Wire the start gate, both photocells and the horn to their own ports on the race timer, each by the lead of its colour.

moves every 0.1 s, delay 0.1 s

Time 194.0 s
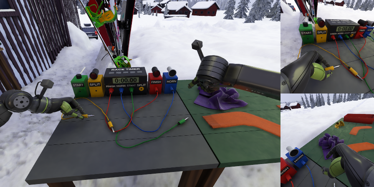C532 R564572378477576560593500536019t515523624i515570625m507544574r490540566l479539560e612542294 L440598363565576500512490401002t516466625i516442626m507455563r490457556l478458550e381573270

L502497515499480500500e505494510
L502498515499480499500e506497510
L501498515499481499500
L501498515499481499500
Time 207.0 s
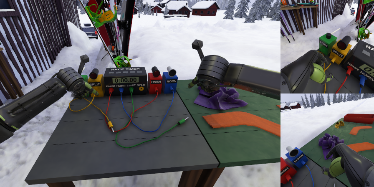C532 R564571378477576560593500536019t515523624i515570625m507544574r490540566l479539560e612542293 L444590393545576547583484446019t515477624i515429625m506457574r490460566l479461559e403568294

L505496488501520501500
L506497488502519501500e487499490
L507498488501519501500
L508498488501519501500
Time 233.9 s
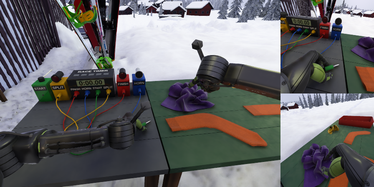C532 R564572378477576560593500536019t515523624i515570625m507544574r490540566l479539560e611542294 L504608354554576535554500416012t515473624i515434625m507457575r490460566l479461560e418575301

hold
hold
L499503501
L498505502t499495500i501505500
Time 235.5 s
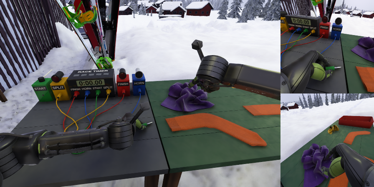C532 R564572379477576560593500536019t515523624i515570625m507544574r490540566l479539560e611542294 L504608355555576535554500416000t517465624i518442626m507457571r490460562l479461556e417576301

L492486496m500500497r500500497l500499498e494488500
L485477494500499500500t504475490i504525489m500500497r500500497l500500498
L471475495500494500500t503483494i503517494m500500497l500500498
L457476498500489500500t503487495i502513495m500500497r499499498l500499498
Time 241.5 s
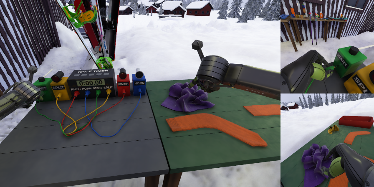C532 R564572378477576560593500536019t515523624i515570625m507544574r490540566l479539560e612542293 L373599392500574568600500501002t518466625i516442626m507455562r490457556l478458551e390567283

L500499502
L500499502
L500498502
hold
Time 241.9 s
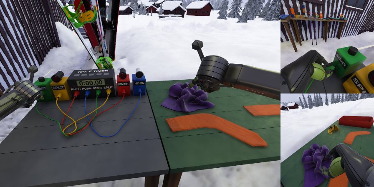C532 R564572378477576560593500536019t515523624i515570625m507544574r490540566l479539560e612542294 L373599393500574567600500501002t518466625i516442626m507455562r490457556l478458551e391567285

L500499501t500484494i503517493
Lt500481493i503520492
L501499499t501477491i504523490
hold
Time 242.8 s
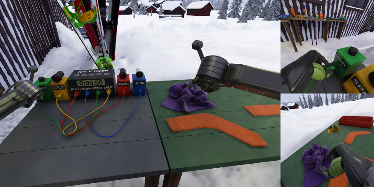C532 R564572378477576560593500536019t515523624i515570625m507544574r490540566l479539560e612542294 L373599393500574567600500501002t518465624i519442626m507455563r490457556l478458551e392567285

L503499502t502473489i503528487
Li503527487
L502499501
L502499501t502474489i505526488
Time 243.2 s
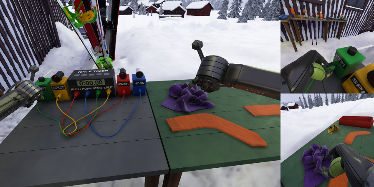C532 R564572379477576560593500536019t515523624i515570625m507544574r490540566l479539560e612542294 L373599394500574568600500501001t518465624i516443626m507455562r490457556l478458551e392567285

L502499502
hold
L502499503
L502500504
L502499505
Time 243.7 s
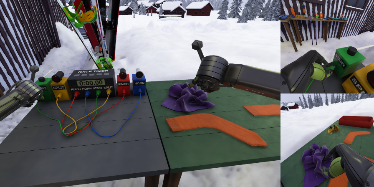C532 R564572379477576560593500536019t515523624i515570625m507544574r490540566l479539560e612542294 L373599394499574567600500501001t518465624i516443626m507455562r490457556l478458551e392567286

L502499505
L502500504
hold
hold
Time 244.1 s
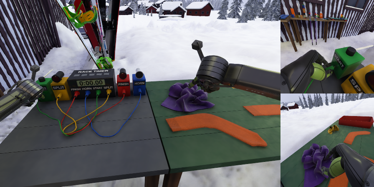C532 R564572379477576560593500536019t515523624i515570625m507544574r490540566l479539560e612542294 L373599395499574568600500501001t518465624i516442626m507455562r490457556l478458551e394567287

hold
Lt500487496i502514495
L503500501t501500500i500501500
Lt500502500i500498500
L502500501t500504500i499497500
L502500499t499507500i499494499m500500502r500501502l500501501
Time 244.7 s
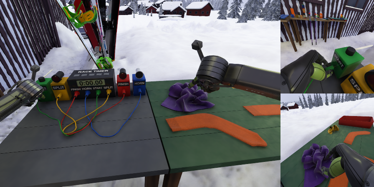C532 R564572379477576560593500536019t515523624i515570625m507544574r490540566l479539560e612542294 L373599395500574568600500501004t518466625i515439626m507455563r490457556l478458551e394567287

L502499495t499505500i500495499m500503504r500504503l501503503
L502499486t498502500m500501505r500501505l500501504
L501499479t498494500i501505500m499501510r500501509l501502508
L501499485i500505500
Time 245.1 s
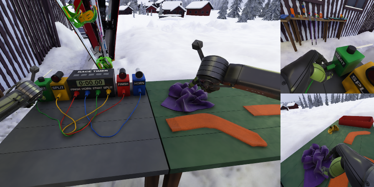C532 R564572378477576560593500536019t515523624i515570625m507544574r490540566l479539560e612542293 L374599392500574568600500501011t516471625i515434625m507457567r490459560l478460554e391567284

Lt499494500i500505500
Lt500495500i500506500
Lt500495500
L500499500t500495500i501506500
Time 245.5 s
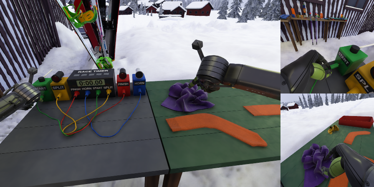C532 R564572378477576560593500536019t515523624i515570625m507544574r490540566l479539560e612542293 L374599389500574567600500501000t515464625i516440626m506457574r490459566l479461560e389568282

Lt500495500i500500499
L501499501t500496498i501506498
L501499503t501488495i502514495m500500498r500500498l500499498
L500499504t502481492i504522492m500500497r500500497l501500497
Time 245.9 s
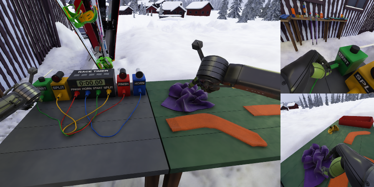C532 R564572378477576560593500536019t515523624i515570625m507544574r490540566l479539560e612542294 L374599390500574567600500501000t515461625i516442626m506456574r490459566l479461560e389568282

L500498506t503478491i505523490m500500497l501500497
L500498507i504523490m500500497r500500497l501500497
L502498509m500500497r500500497
L502498510m500500497r500500497l500500497
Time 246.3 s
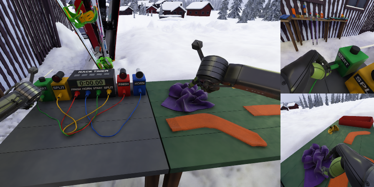C532 R564571379477576560593500536019t515523624i515570625m507544574r490540566l479539560e612542294 L374599392499574567600500501000t514461624i516444625m506456571r490459562l479461556e390568284

L501498510m500500497r500500497
L501498509
L502498508m500500497r500499497l500499498
L502498508
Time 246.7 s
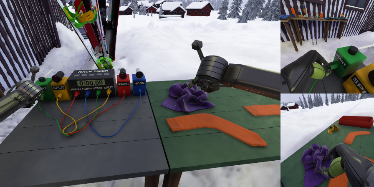C532 R564571379477576560593500536019t515523624i515570625m507544574r490540566l479539560e612542294 L373599394499574567600500502000t514461624i516445625m506456567r491460559l479461554e392568286

Lm500500497
L503499503m500500497r499499498l500499499
L503499498
L503499498
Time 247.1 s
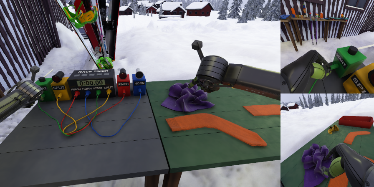C532 R564572379477576560593500536019t515523624i515570625m507544574r490540566l479539560e612542294 L373599393499574567600500501000t515461624i516444625m506456564r490458557l479460552e393568286

Lm500499499r500499499l500499499
hold
hold
L502498499
L502498498t502479492i504521491
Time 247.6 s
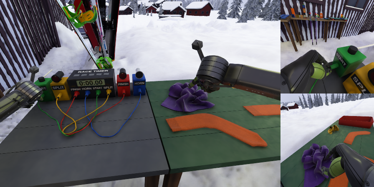C532 R564572378477576560593500536019t515523624i515570625m507544574r490540566l479539560e612542294 L374599393499574567600500501000t515460624i516444626m506455563r490457556l478458551e392568285

Lt501488495i502514494m500500502r500501502l500501501
L502498499t500504499i500498499m500501505r500502506l501501503
Lt499515500i499488500m500503508r500503507l501502507
Lt499517501i499486500m500501508r500501507l501501505
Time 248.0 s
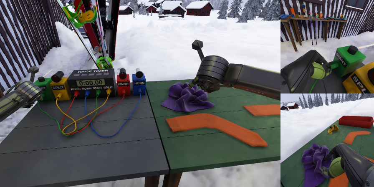C532 R564572378477576560593500536019t515523624i515570625m507544574r490540566l479539560e612542293 L374599392500574568600500501000t516461624i516443625m506455565r490459558l478459552e391568284

L501496497i499487500
L500492494t500505500i499495500m500499503r500499503l500500502
L499484489i500499500m500500502r500500502
L498476483500499500500i500502500l500500502e488488488
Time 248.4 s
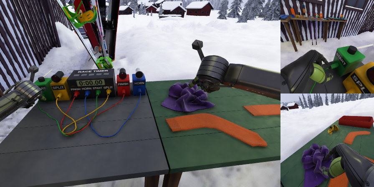C532 R564572378477576560593500536019t515523624i515570625m507544574r490540566l479539560e612542293 L374598391500574568600500501019t515477625i515428625m506456573r490460565l479460557e390567283

L496468474499498500500
L493464464499497500500
L490465459499497500500
L488468457498497500500
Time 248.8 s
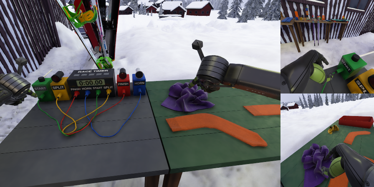C532 R564572378477576560593500536019t515523624i515570625m507544574r490540566l479539560e612542293 L372586381498574567600500503018t515476624i515430625m506457574r490460566l479460559e383562276

L487473459498497500500
L488478464498497500500
L491484473e491493482
L494489481499498500500e495494487
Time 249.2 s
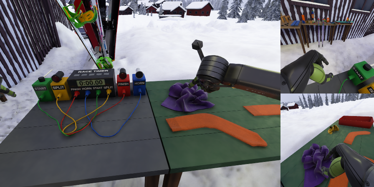C532 R564571379477576560593500536019t515523624i515570625m507544574r490540566l479539560e612542294 L367574364495576565600500508018t515476624i515430625m506457574r490460566l479460559e376559264

L497494490e497497493
hold
L500498499
hold
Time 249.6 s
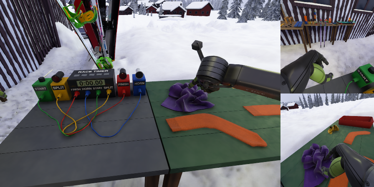C532 R564572379477576560593500536019t515523624i515570625m507544574r490540566l479539560e612542294 L365572359494576564600500510018t515476624i515430625m506457574r490460566l479460559e374558260

hold
hold
hold
hold
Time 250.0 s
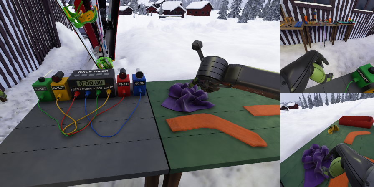C532 R564572379477576560593500536019t515523624i515570625m507544574r490540566l479539560e612542294 L365572359494576564600500510018t515476624i515430625m506457574r490460566l479460559e374558260

hold
hold
hold
hold
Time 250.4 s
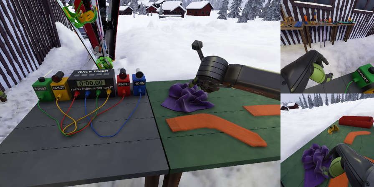C532 R564572379477576560593500536019t515523624i515570625m507544574r490540566l479539560e612542294 L365572359494576564600500510018t515476624i515430625m506457574r490460566l479460559e374558260

done
